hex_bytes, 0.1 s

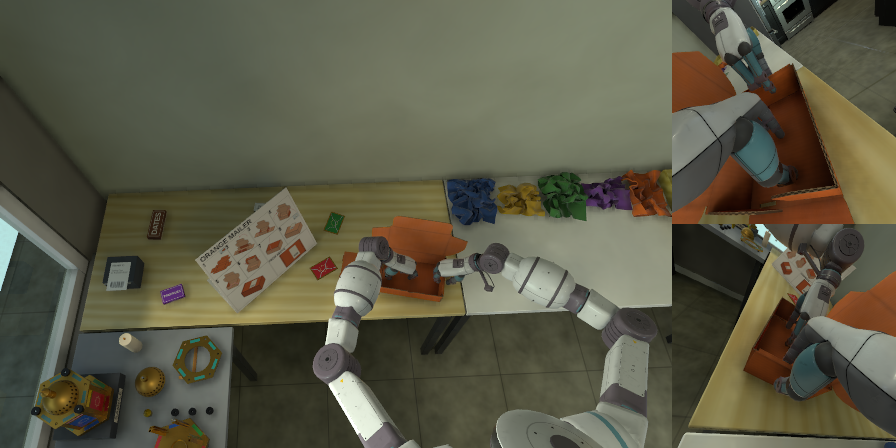R 387 1717 677, -7 100 0, -97 -7 21, 7, tips 21 38 153, 24 77 155, 8 54 93. L 229 1755 709, 0 100 0, -100 0 0, 38, tips 21 -17 153, 22 -96 154, 9 -54 93. Base. Camera 2578, -1 88 47, 100 1 0

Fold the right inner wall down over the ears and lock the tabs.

800800800800800800F16800800800800800800800800800800800800800800800A2B80080080080A7E2803800800800800800800
